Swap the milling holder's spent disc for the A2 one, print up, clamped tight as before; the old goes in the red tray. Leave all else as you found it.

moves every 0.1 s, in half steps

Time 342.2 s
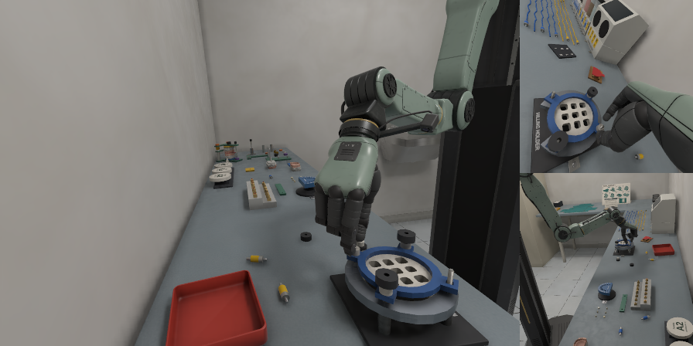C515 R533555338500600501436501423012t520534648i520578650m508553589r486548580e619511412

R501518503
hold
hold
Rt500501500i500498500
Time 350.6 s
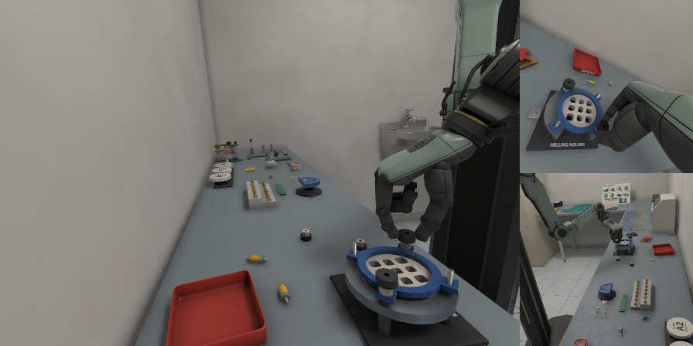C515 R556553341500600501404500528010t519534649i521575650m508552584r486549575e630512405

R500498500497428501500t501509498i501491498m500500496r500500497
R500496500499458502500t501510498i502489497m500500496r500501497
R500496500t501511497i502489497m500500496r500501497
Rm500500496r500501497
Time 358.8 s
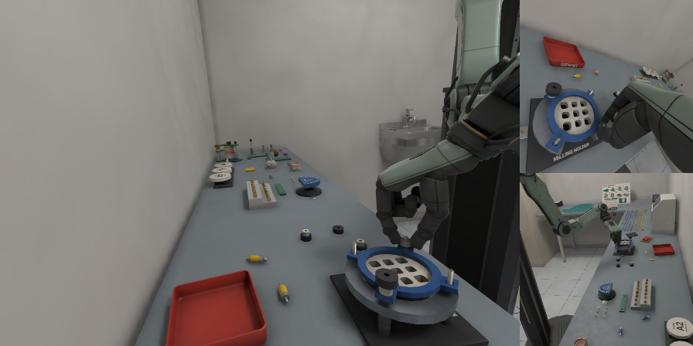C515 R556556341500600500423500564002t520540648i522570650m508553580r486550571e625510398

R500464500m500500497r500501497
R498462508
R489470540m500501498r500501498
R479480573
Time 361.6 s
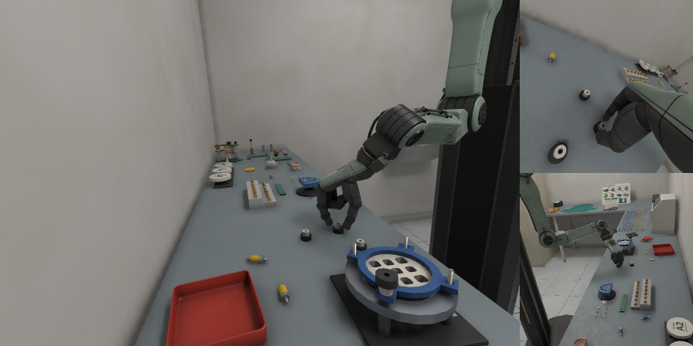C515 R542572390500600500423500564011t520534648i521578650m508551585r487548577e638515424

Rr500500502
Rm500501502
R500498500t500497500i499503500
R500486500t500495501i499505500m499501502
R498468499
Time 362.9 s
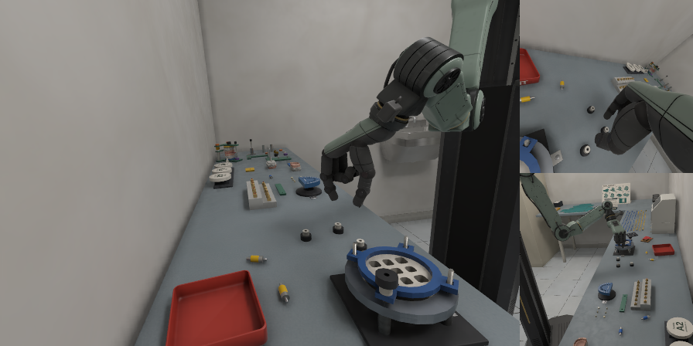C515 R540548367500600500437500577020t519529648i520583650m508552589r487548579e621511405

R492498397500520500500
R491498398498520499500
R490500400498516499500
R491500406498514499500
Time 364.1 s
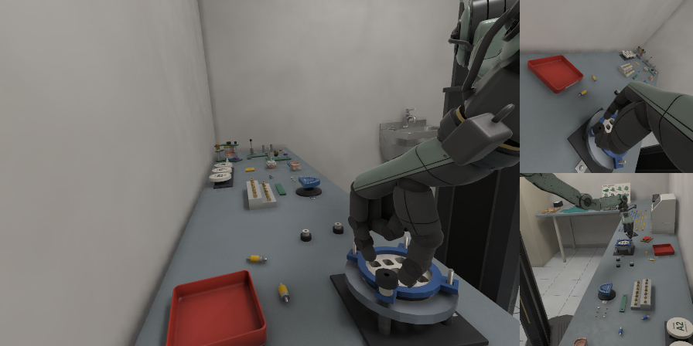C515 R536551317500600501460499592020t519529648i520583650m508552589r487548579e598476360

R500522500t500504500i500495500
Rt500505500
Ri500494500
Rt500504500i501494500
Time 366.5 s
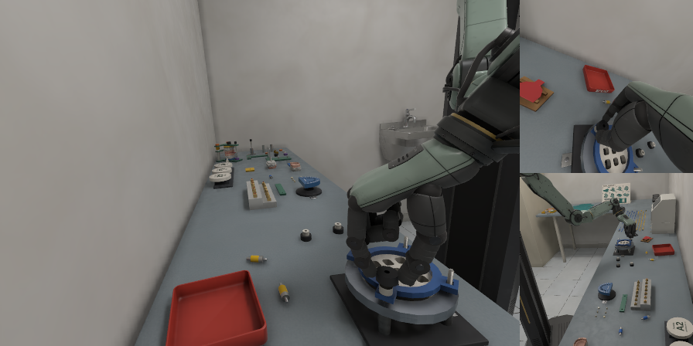C515 R535552317500600500411500545011t520534649i521575651m509554576r486552568e611497379

R500488500m500499503r500499502
R499476502
R495476529
R488484562500504500500
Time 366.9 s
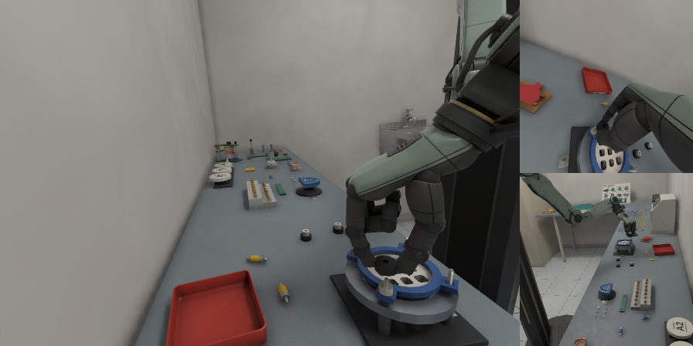C515 R535549319500600500411500545010t520534649i521575651m509553579r487551570e612498380

R483492587500508500500t500506499i501493498
R481496599500510500500t500508498m500501499
R480500604500514500500t500509498i501491497m500501498r500501499
R481504599500514500500t500510497i501491497r500501498
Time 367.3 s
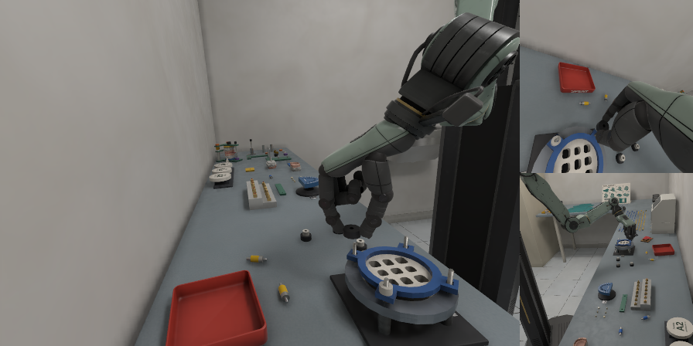C515 R531547340500600499415500552010t520535649i521575650m509554578r486551570e614505393

R482522593502514501500t501511497i502489497m500500498
R483542587502514501500
R486566566502512501500t501509498i502491498r500500499
R491584545502512501500t500508498
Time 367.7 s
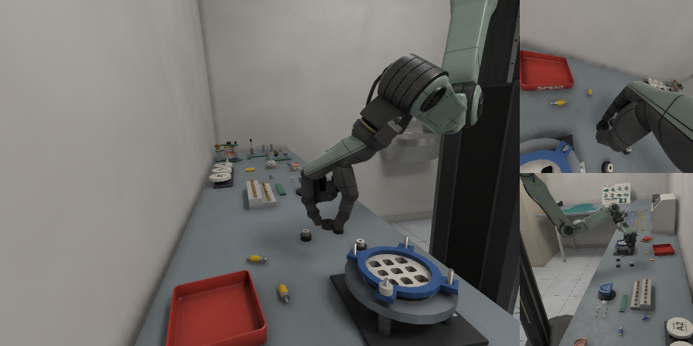C515 R527556359500600500420500560010t520535648i521575650m509554576r486552568e616509402

R495582525502510501500t500509498i501490497
R500568509500506500500t501510498i501489497
R502550501t501511497i501488496m500501499
R500536500t501509498i501491497
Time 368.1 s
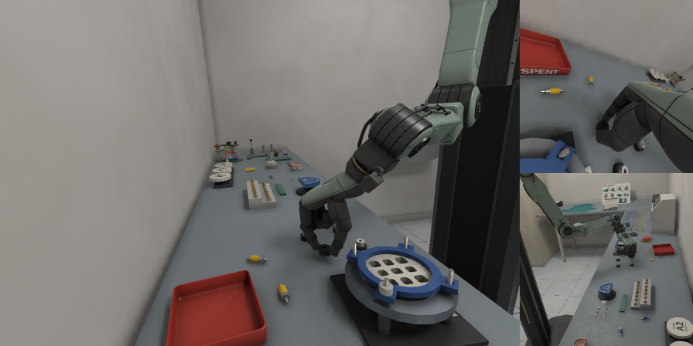C515 R527572362500600500423500564010t520535648i521574650m509554576r486552567e616509403

R500518500t500503499i500497499m499500500
Rt499500500i500501500m500499501
Rt500499500
Rt500499500i500501500
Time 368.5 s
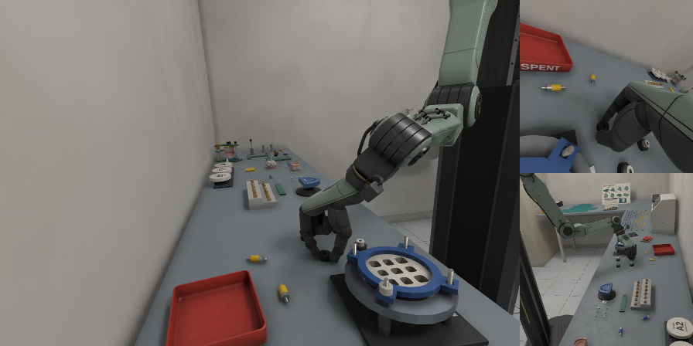C515 R527574362500600500423500564012t520534649i521576650m508553576r486552567e616509403

R500500500t500499500i500501500
Rt500497500i500503500
Rt500494500i499507500m500500502r500499503
Rt500494500i499507500m500499506r500498507
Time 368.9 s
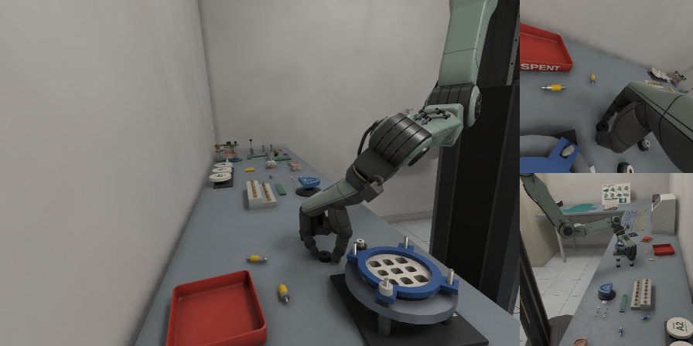C515 R527574362500600500423500564017t520530649i521579650m509553577r487551568e616509403

Rt500497500m499498509r500497508
Rm499499509r500498508
Rt500501500m500500503r500499505
Rm500500503r500500503
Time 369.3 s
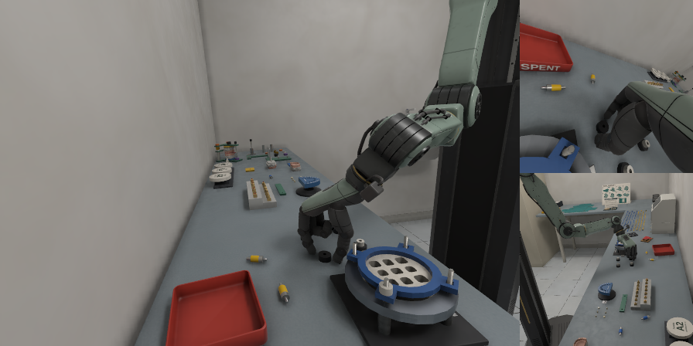C515 R527574362500600500423500564021t519527649i520585650m508552586r487548578e616509403

R500498500m500501503r500500502
Rm500500503
R500498500m500501502
hold
hold
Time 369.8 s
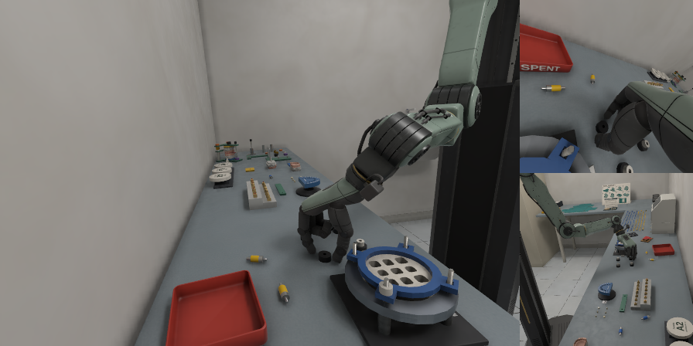C515 R527574362500600500423500564021t520528649i520585650m508552589r487548580e616509403

R500486500
R500470500
R502450497
R502432492
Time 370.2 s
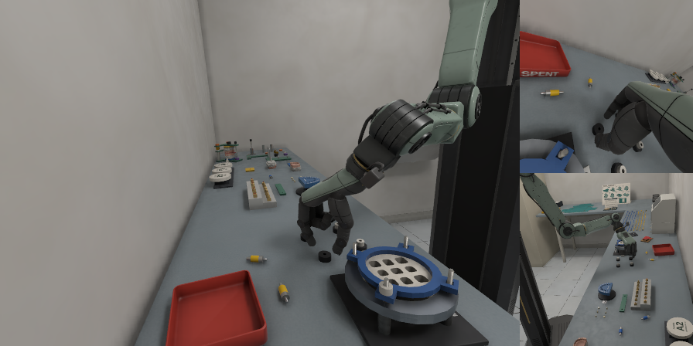C515 R527568362500600500423500564021t520528649i520585650m508552589r487548580e617509404

R504420477
R507418458t500501500i500497500
R511434435t500505500i501494500
R515458417
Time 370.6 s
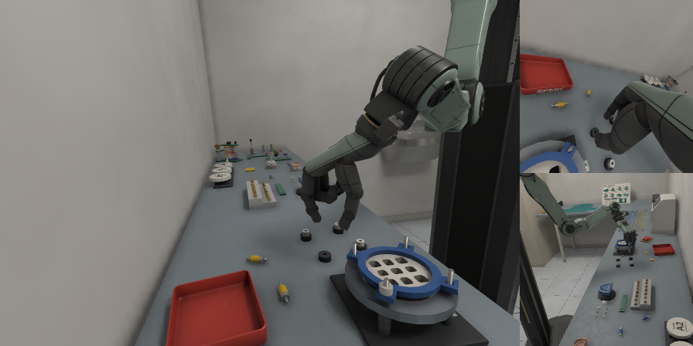C515 R528551353500600500423500564018t520530649i520582650m508552590r487548580e614507398

R518480407t500504500i500496500
R520494403i500496499
R519500401t500505499i500493498m500500497r500500498
R518504402t500499500i500499500m499500500r500501500
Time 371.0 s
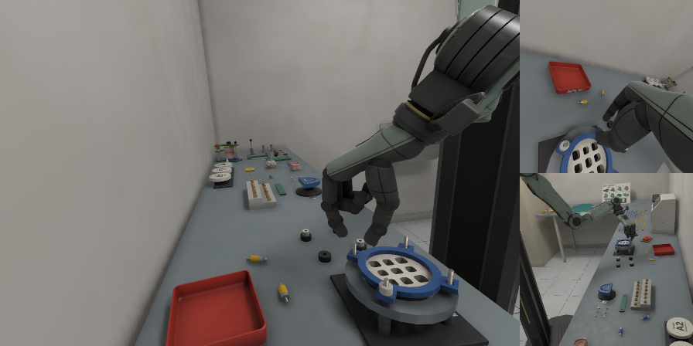C515 R533548331500600500423500564011t520534648i521576649m508552589r487548579e610499383

R518510416t499500500i500502500m500500501r500500501
R515518433t500499501r500500501
R507524463i500502500
R501528489
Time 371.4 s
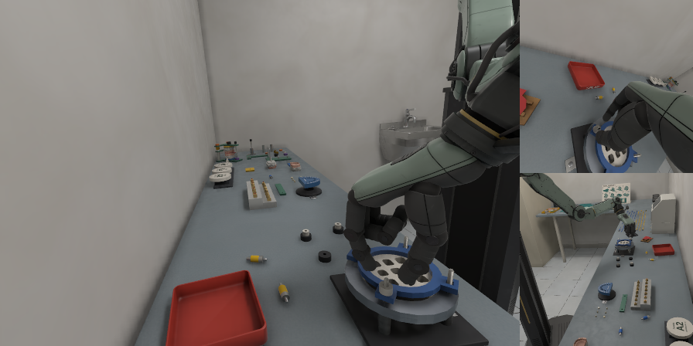C515 R536552316500600501423500564012t520534649i521577649m508552590r487548580e608492372

R499530502
R499524502
R499512502
R500504500
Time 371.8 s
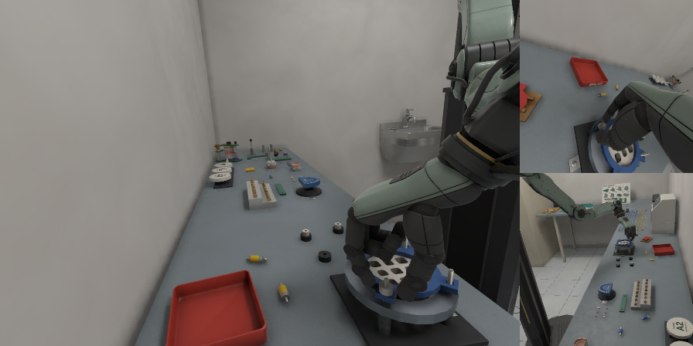C515 R535557317500600500423500564012t520534649i521578650m508552590r487548580e608492372

hold
Rt500503500
Rt500507500i500497501
hold
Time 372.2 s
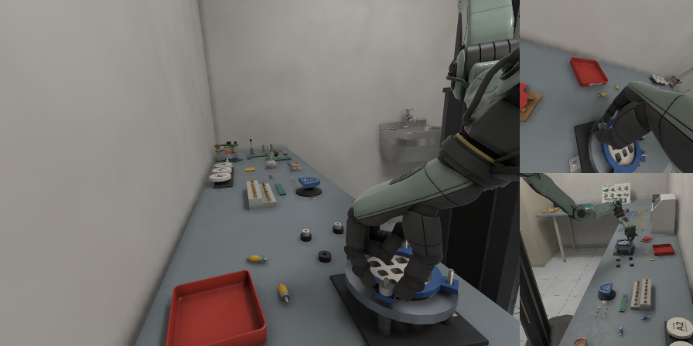C515 R535557317500600500423500564007t520538649i521577650m508552590r487548580e608492372

Rt500506499i500496500
Rt500506500i501494500
Rt500501500i501494500
Ri501494500
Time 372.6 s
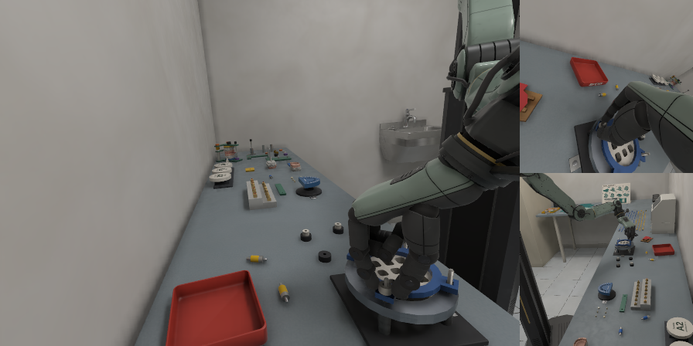C515 R536557317500600500423500564002t520541650i522572651m508552590r487548580e608492372

R499500502t500504498i500496498m500500499
Rt501510497i501494497m500500497r500500498
Rt501514496i501491497m500499496r500500496
Ri501491497m500500496
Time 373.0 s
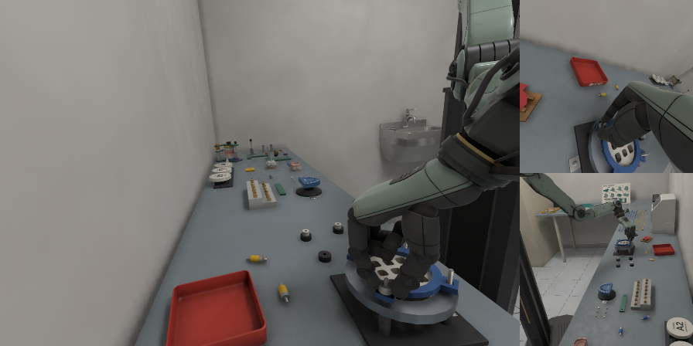C515 R536557317500600500423500564000t519542649i521571650m508552587r487548577e608492373

Rm500500496r500500496
Rt502511497m500500496r500500497
Rm500500496r500500497
Rm500500496r500501497
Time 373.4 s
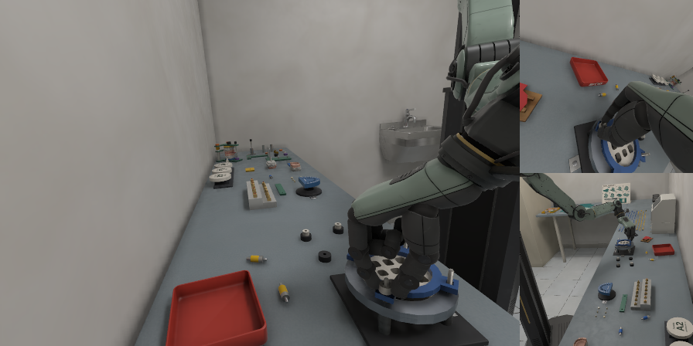C515 R536557317500600500423500564001t519542649i521571650m508552582r487549573e608492373

R500498500
R500486500m500500496r500501497
R500472500
R500464500m500501497r500501497
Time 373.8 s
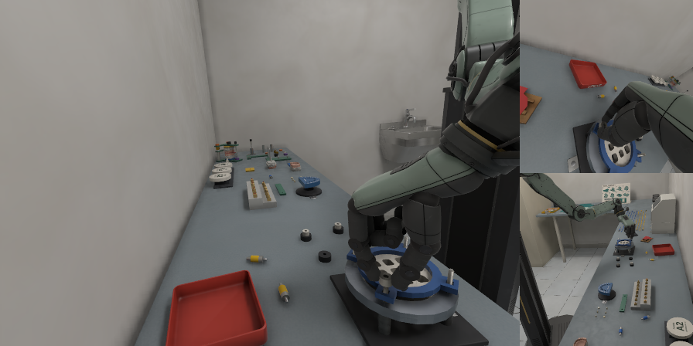C515 R536553317500600500423500564001t519542649i521571650m508553578r487550570e608492373

R499462506
R492470535
R488480567m500501499r500501499
R485490588
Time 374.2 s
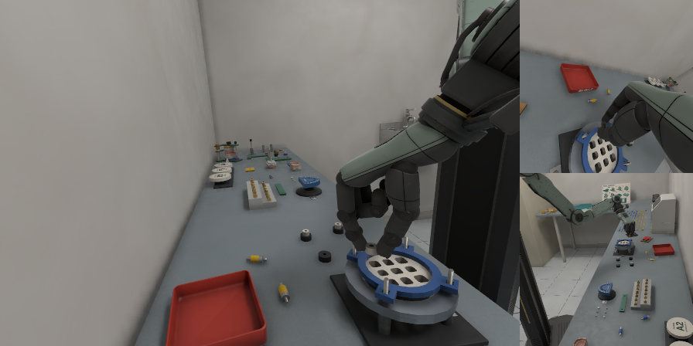C515 R534547326500600500423500564001t519542649i521571650m508554576r487551568e609496379

R482496598
R481500599
R482504598
R482520593
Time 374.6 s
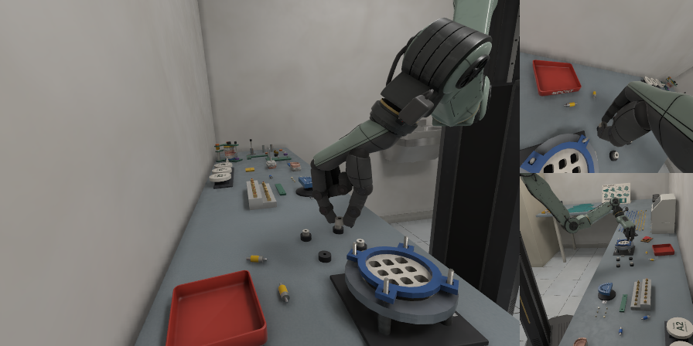C515 R529548348500600499423501564001t519542649i521571650m508554576r487551567e613505393

R484538585
R488562567
R491580545
R496578523
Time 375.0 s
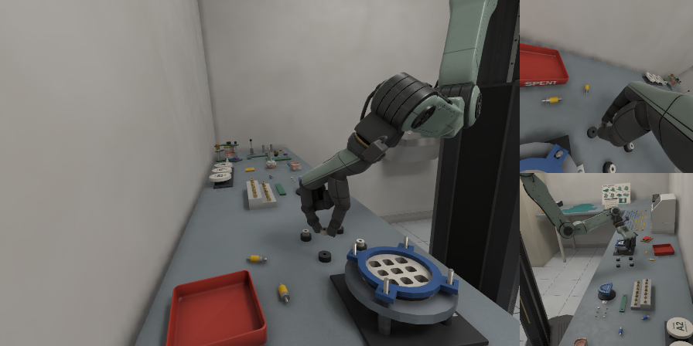C515 R527562362501600500423501564001t519542649i521571650m508554576r487551567e616509403

R500566509
R499548502
R500534500t502508498i501493498
R500516500t500503499i500498499
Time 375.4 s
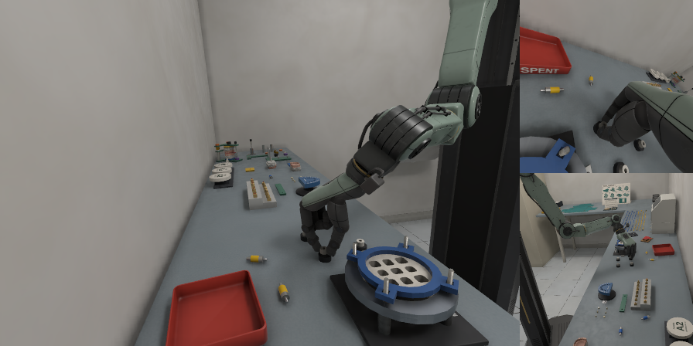C515 R527572362500600500423500564001t519542649i521572650m508554576r487551567e617509404

R500504500t500499500i500501500
hold
Rt500499500
Rt500499500i500501500
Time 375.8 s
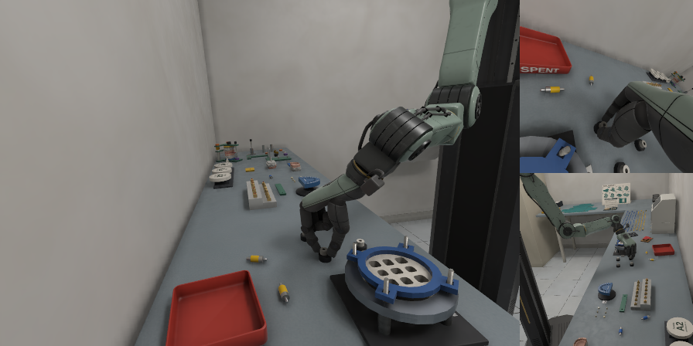C515 R527572362500600500423500564004t519541649i521573650m508554576r487551567e617509404

Rt500497500i499503500
Rt500492500i499507500m500498503r500499503
Ri499505500m500499504r500498507
Rt501496500i500502500m500499509r500497508
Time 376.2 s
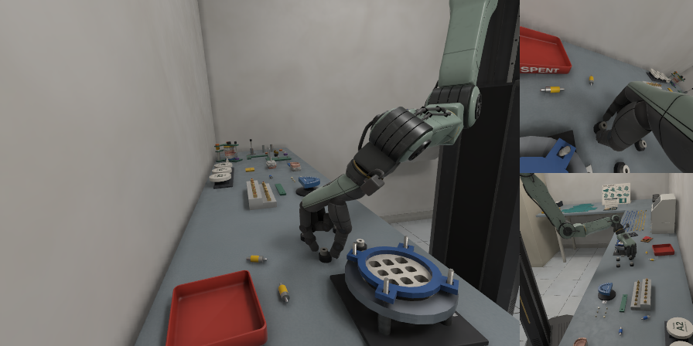C515 R527572362500600500423500564013t519534649i520579650m508553579r487550572e617509404

Rm500501506r500498508
Rt500501500m500500504
Rm499500503r500500503
Rm499500503r500500502
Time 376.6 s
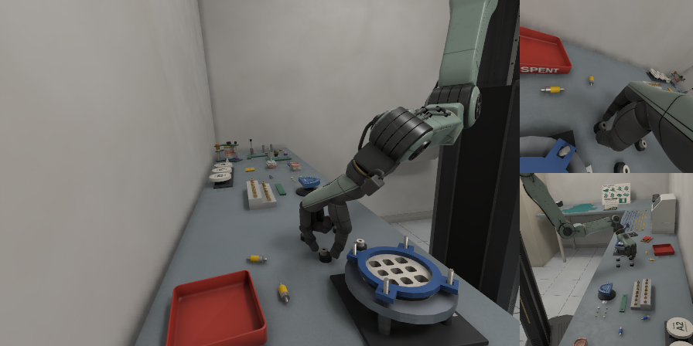C515 R527572362500600500423500564012t519534649i521578650m508553585r487548579e617509404

hold
R500498500m500500503
R500486500
R501470498500498500500t500499500i499501500
R503446495500488500500t500495500i499504500m500500501
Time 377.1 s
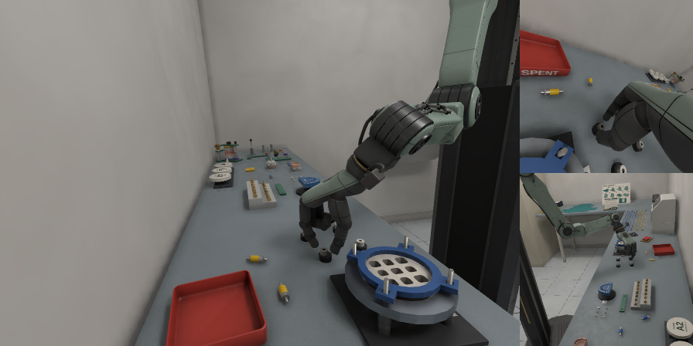C515 R527569362500600500423500564012t519534649i521579650m508553589r487548580e617509404

R507424488500476500500t500492500i499508500
R518416469500460500500t500490500i499510500
R530422446500450500500t500489500i499511500
R541448424501444498500t500488500i499511500
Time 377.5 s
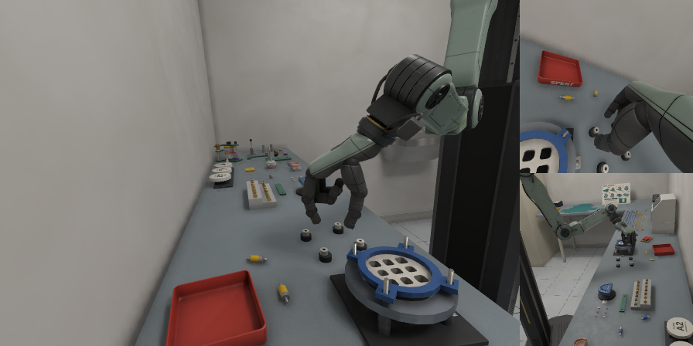C515 R531551355500600500408500540028t519524649i519589650m508553589r487548580e621511406

R549476408501442498500t500488500i500511500
R551494402500446500500t500488500i500511500
R549504408500452500500t500489500i500511500
R539510428498466499500t500489500i500511500
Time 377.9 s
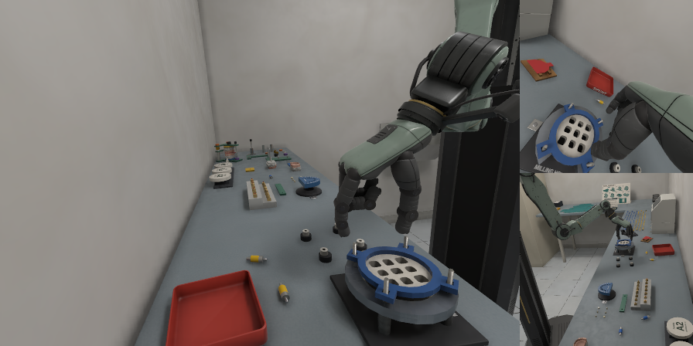C515 R541549335500600501400500500050t519509649i519603650m508553589r487548580e624511404

R526514450498480499500t500489500i500511500
R512510475t500489500i500511500
R504504493498498499500t500489499i500511499
Rt501489498i501510498
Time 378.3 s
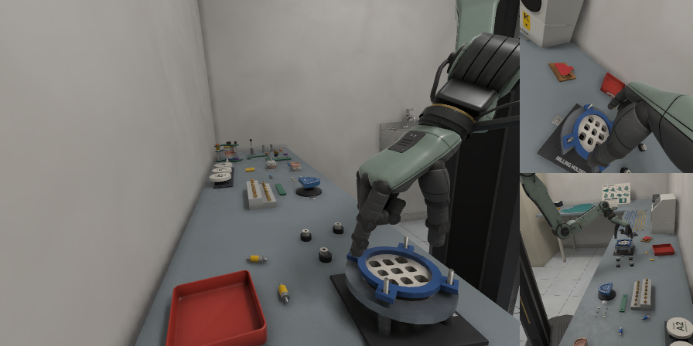C515 R545550328500600501400500491071t519495649i519618650m508553589r487548580e625511403

hold
hold
Rt500498500
Ri500501500
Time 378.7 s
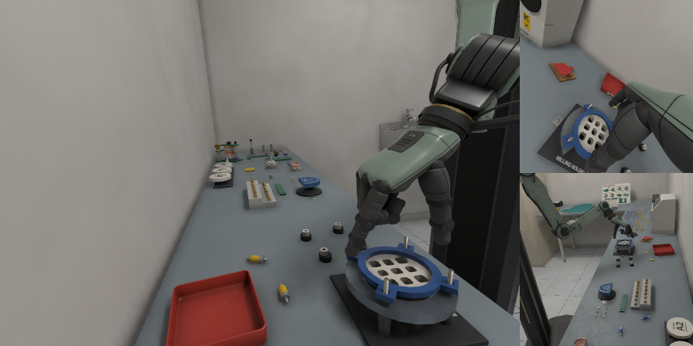C515 R545550328500600500400500491082t520487647i520625649m508553589r487548580e625511403

hold
Ri501500500m500500502
Ri504500500m499502518
Ri507501500m498523545
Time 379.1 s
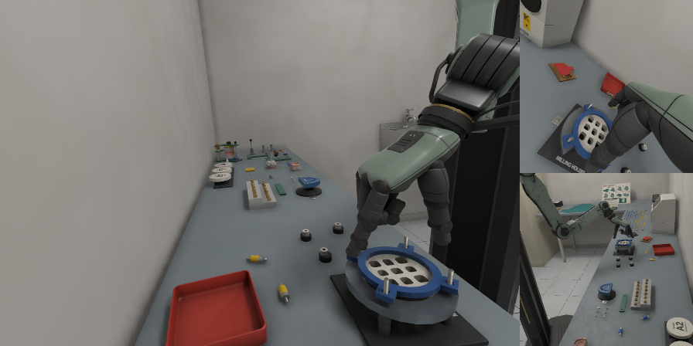C515 R545550328500600500400500491081t520487648i521622649m508552594r487548580e625511403

Ri508503500m499550555
Ri507505499m501563539
Ri504504499m502550515
Rm502528502
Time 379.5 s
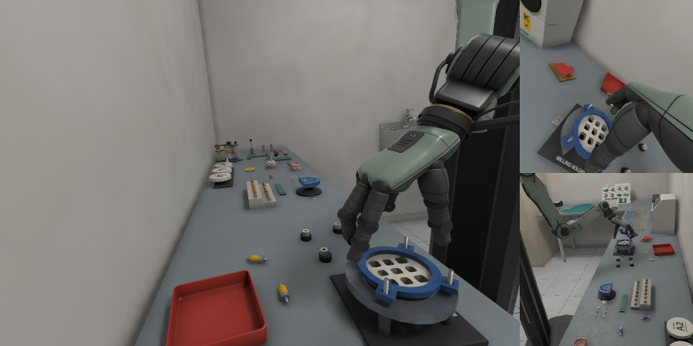C515 R545550328500600500400500491113t520487648i530625649m507614650r487548580e625511403

hold
hold
R500510500
R500524500
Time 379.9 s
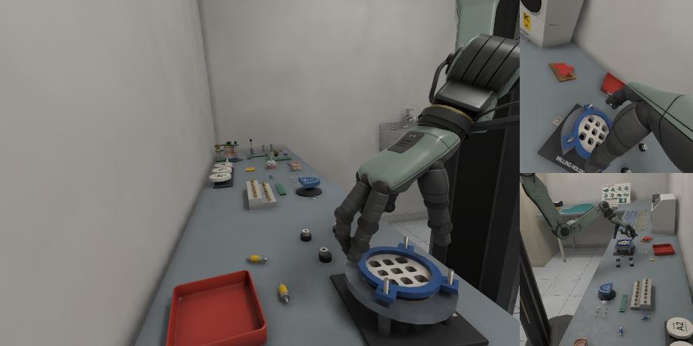C515 R545551328500600500400500491115t520487648i531625649m508625650r487548580e625511403

R499540502
R500548500
R502536501t500504501i500496501m500496500
R506514501t500507501i500493501m500493500
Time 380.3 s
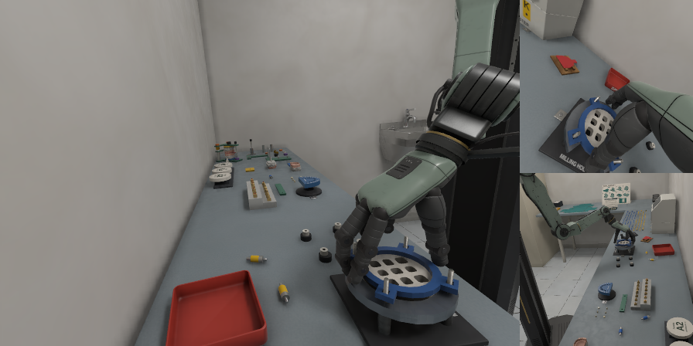C515 R545560328500600501400500491115t520488648i530624650m508625650r487548580e626511404

Rt500508501m500490500
Rt500506500i500496500m500496500
R500500500t500502501i500501500m500500499
Rt500513502i500495501m500495500r500501498
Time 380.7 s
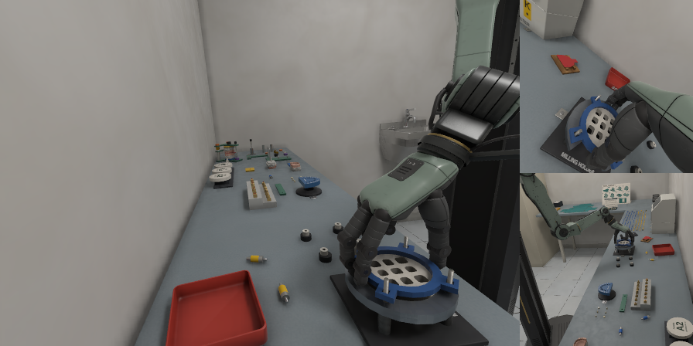C515 R546560328500600500400500491107t520493648i530619650m508619650r487548580e626511404

Rt500525503i500489502m500489500r500500496
Rt501531502i499485502m500485500
Rr500500496
R500492500i499485502m500484500r500500497
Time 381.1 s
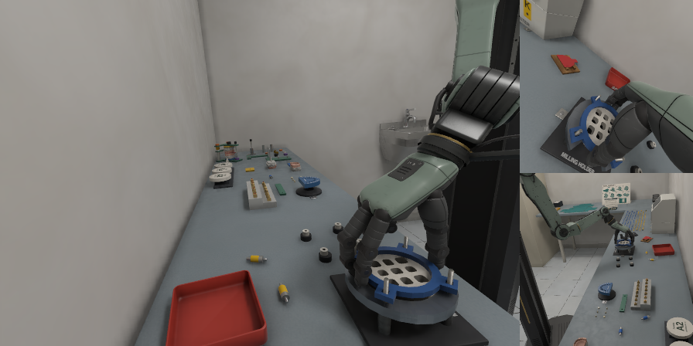C515 R546560328500600500400500491103t520496649i531618650m508618650r487548575e626511404

R500482500r500500497
R500472500t501530501r500501497
R500466500
R500466500r500501497
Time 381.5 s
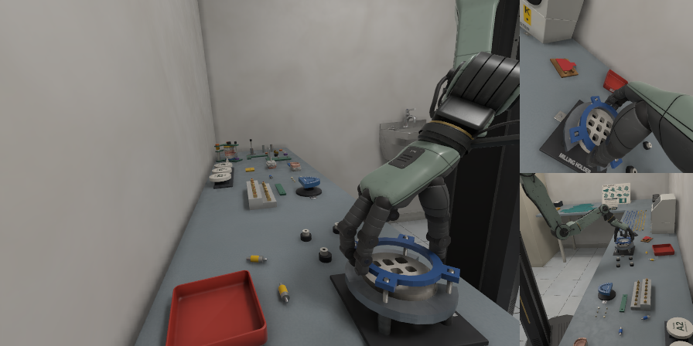C515 R546555328500600500400500491103t520496649i531618650m508618650r487549572e626511404

R500466500
R500476500r500501497
R500490500
hold
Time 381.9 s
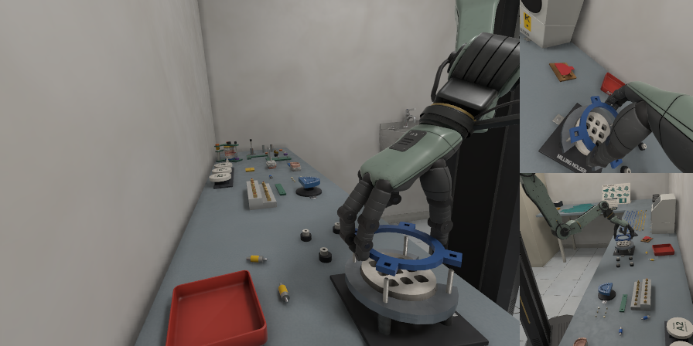C515 R546550328500600500400500491103t520496649i531618650m508618650r487550568e625511403

Rr500502499
hold
R500496500
R500492500
R495488520
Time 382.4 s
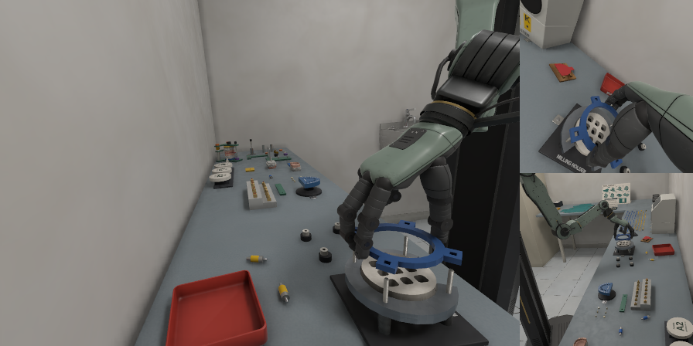C515 R546549329500600500400500491103t520496649i531618650m508618650r487552567e625511403

R490488547500498500500
R482492573500494500500
R478494591500492500500
R477498597500492500500
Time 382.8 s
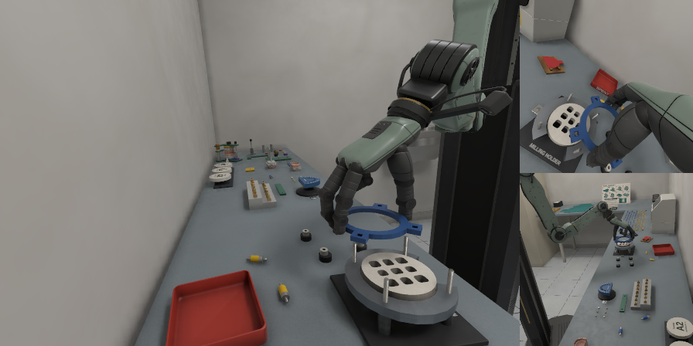C515 R542547346500600500401500486103t520496649i531618650m508618650r487552567e628513412

R476500599500490500500
R476506599500490500500
R477514597500490500500
R481536583502492501500
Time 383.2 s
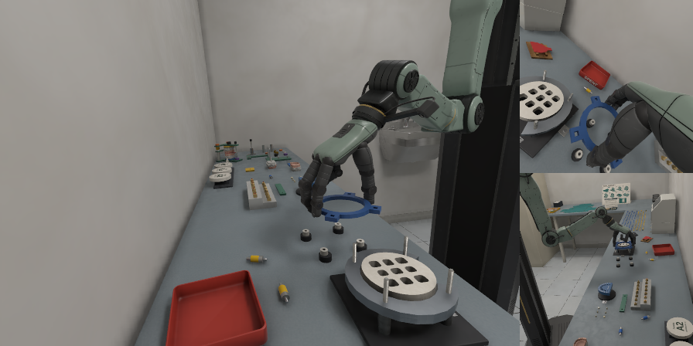C515 R536550368501600499402500478103t520496649i531618650m508618650r487552567e634515422

R483560566502492501500
R490574542502494501500
R495572520501496503500
R499562506
